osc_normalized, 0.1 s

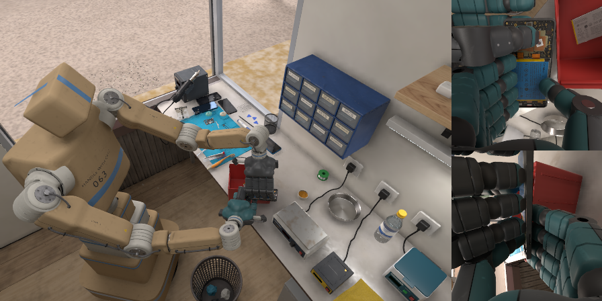R 660 110 153, 8 93 -36, 14 -37 -92, 0, tips 0 -15 179, 43 10 183, 14 10 183, -14 10 183, -43 10 183. L 731 127 192, 18 -24 -95, 5 97 -23, 34, tips 0 34 181, 43 -26 184, 14 -26 184, -14 -26 184, -43 -26 184. Camera 715 -584 1213, -13 66 -74, 98 19 -1

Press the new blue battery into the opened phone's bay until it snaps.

[0.000, 0.000, 0.000, 0.000, 0.000, 0.000, 1.00, 0.000, 0.000, 0.000, 0.000, 0.000, 0.000, 0.000, 0.000, 0.000, 0.000, 0.000, 0.000, 0.000, 0.000, 0.000, 0.011, -0.010, 0.000, 0.000, 0.000, 0.000, 0.75, 0.000, 0.000, 0.000, 0.000, 0.000, 0.000, 0.000, 0.000, 0.000, 0.000, 0.000, 0.000, 0.000, 0.000, 0.000]
